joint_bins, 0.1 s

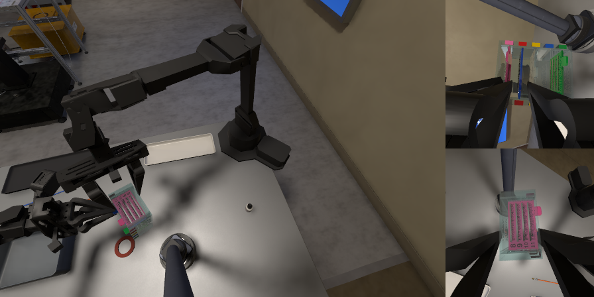R joints 71 7 80 25 82 79, 122 -34 255, -33 32 -89, 21 94 26, 50. L joints 57 7 108 82 67 -20, 139 6 233, -60 -75 -28, 16 23 -96, 20. Camera -121 -56 653, 30 -43 -85, -82 -57 0

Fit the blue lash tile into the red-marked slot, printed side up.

128 128 128 128 128 128 173 126 126 131 128 130 128 76
